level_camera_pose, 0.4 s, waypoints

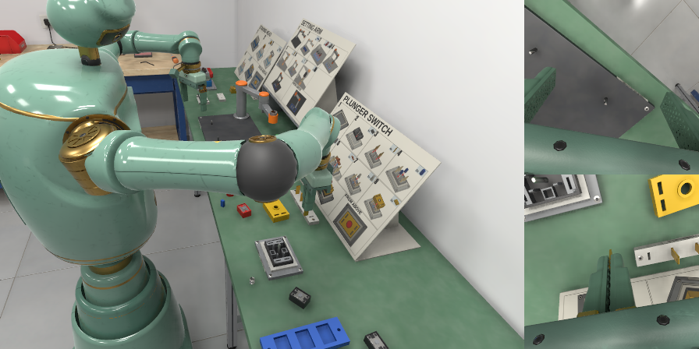R 135 535 670, 0 100 0, -28 0 96, 1. L -233 511 1227, 1 100 0, -69 1 73, 110. Base. Camera 1537, 2 56 83, 100 -4 0
R534634418500600500472500596001 L442628557501600500431501573110 B500500500

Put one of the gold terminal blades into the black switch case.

R522634392499600500472500596000 L442628557501600500431500573110
